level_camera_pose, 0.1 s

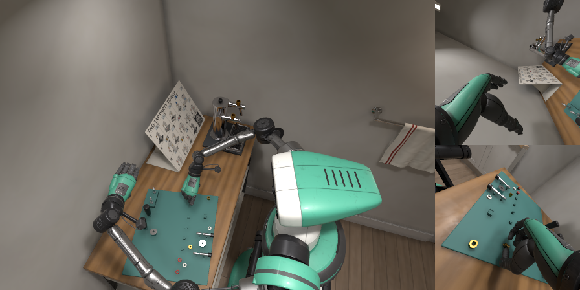R -95 1270 731, -7 100 2, -24 1 -97, 11, tips 17 29 106, 18 66 108, 6 43 74, -10 41 66, -21 39 59. L -310 922 591, -25 76 60, -39 49 -78, 96, tips 15 12 123, 21 -106 124, 4 -106 125, -13 -107 122, -28 -104 102. Base. Camera 2084, 1 76 65, 100 -2 0
R476818433493600502476501403011t500500500i500500500m500500500r500500500l500500500 L423731398475576560461549422096t500500500i500500500m500500500r500500500l500500500 B500500500

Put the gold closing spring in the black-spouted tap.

R476818433493600502479501402011i499500501r500499500
